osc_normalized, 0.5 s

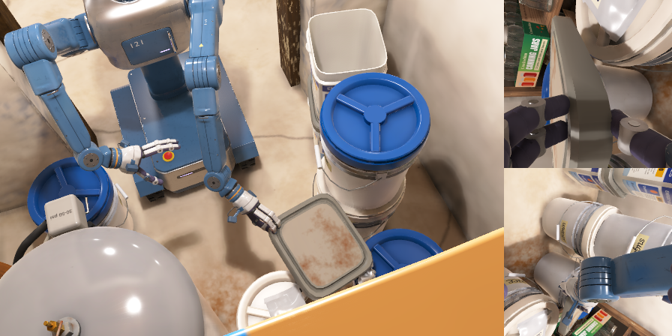R 518 -70 693, 9 79 -60, -26 60 76, 126, tips 0 -75 146, 12 74 147, -12 74 147. L 760 168 514, 73 45 -52, -36 -38 -85, 26, tips 0 22 146, 12 -21 146, -12 -22 146. Camera 1345 49 2024, -47 8 -88, 33 94 -9

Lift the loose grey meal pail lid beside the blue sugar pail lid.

[0.000, 0.000, 0.000, 0.000, 0.000, 0.000, -1.00, 0.000, 0.000, 0.000, 0.000, 0.000, 0.000, 0.000, 0.000, 0.000, -0.068, -0.017, -0.021, 0.007, -0.007, -0.020, 0.83, 0.000, 0.000, 0.000, 0.000, 0.000, 0.000, 0.000, 0.000, 0.000]
